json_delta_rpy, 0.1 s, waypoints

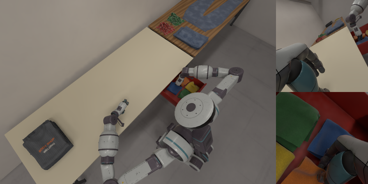R 419 -553 670, 7 -52 -85, 5 85 -52, 2, tips 21 48 152, 30 71 154, 6 70 153. L 607 189 936, 12 -35 -93, -29 88 -37, 44, tips 21 -25 153, 30 -90 154, 6 -90 154. Base. Camera 249 443 2178, 27 -33 -90, -74 -68 2

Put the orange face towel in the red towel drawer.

{"right": {"position": {"x": 0.0, "y": 3.8, "z": -9.5}, "rotation": {"roll": 7.1, "pitch": -0.2, "yaw": 1.0}, "grip": 0.00, "thumb": {"thumb_x": 0.8, "thumb_y": 7.6, "thumb_z": -2.3}, "index": {"index_x": 0.0, "index_y": -7.0, "index_z": -2.0}, "middle": {"middle_x": 0.1, "middle_y": -1.5, "middle_z": -0.7}}, "left": {"position": {"x": 0.3, "y": 0.7, "z": 0.5}, "rotation": {"roll": 0.0, "pitch": 0.4, "yaw": 0.1}, "thumb": {"thumb_x": 0.3, "thumb_y": 0.3, "thumb_z": 0.1}, "index": {"index_x": 0.0, "index_y": -0.2, "index_z": 0.1}, "middle": {"middle_x": 0.0, "middle_y": -0.2, "middle_z": -0.4}}, "base": {"forward": 0.6, "left": 0.3, "turn_left": 0.0}}
